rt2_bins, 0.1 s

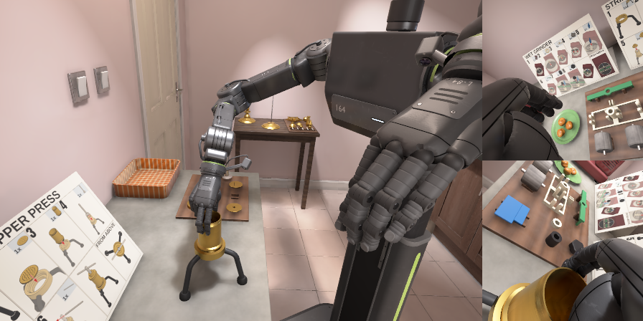R 477 -73 177, -2 -2 -100, 66 75 -3, 52, tips 10 8 104, 20 73 105, 5 73 105, -8 33 51, -17 33 46. L 454 344 463, 0 0 -100, -100 0 0, 81, tips 13 10 103, 18 -89 104, 3 -90 105, -11 -90 102, -24 -88 86. Base. Camera 669 478 599, -40 -82 -40, -91 42 4

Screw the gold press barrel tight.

0 129 128 128 128 128 85 137 126 122 128 128 131 128 128 131 128 128 128 130 128 128 129 128 128 128 128 128 128 0 128 128 128 128 128 128 128 128 128 128 128 128 128 128 128 128 128 128
